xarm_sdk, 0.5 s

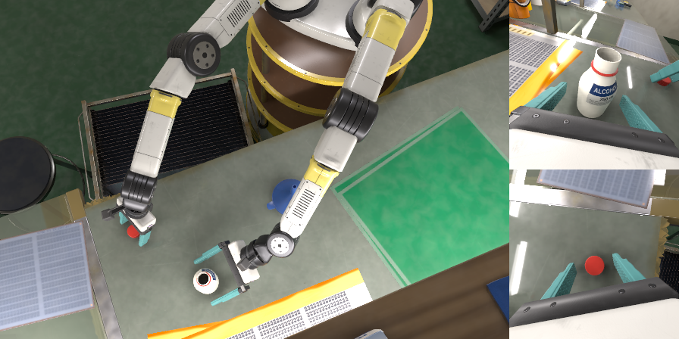R 891 -282 21, 32 -15 -94, -41 -91 0, 76. L 935 -24 40, 63 -57 -54, -67 -74 0, 110. Camera 980 131 1370, -28 -12 -95, -39 92 0
right.set_servo_cartesian([890.6, -281.7, 21.0, 179.8, -20.6, -24.0])
right.set_gripper_position(587)
left.set_servo_cartesian([935.2, -23.6, 40.4, -179.8, -57.6, -42.4])
left.set_gripper_position(850)

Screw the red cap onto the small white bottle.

right.set_servo_cartesian([890.8, -282.0, 16.5, 179.9, -20.4, -24.1])
right.set_gripper_position(203)
left.set_servo_cartesian([939.5, -28.8, 37.7, -179.6, -58.0, -42.7])
left.set_gripper_position(390)
